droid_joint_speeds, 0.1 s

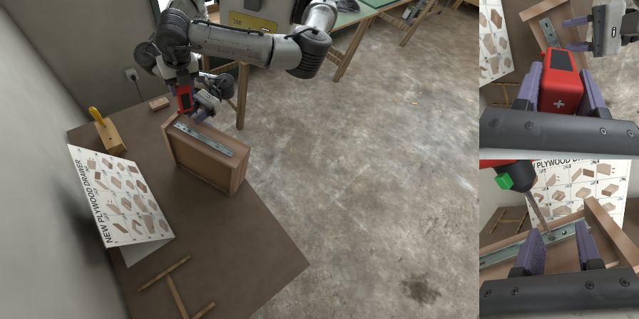R joints 61 18 -93 113 -17 -115 -82, 515 -53 1094, 92 -33 -20, -34 -94 -4, 40. L joints 97 9 -84 74 105 -93 118, 551 -47 1256, -12 -15 -98, -77 63 -1, 42. Torso joints 466. Base. Camera 976 298 1700, -50 -17 -85, -39 92 5

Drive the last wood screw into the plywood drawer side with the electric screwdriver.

[0.00, 0.01, 0.00, 0.00, 0.00, 0.00, 0.00, 0.58, 0.00, -0.03, 0.00, -0.08, -0.01, -0.01, -0.05, 0.66, 0.000, 0.000, 0.000, 0.00]
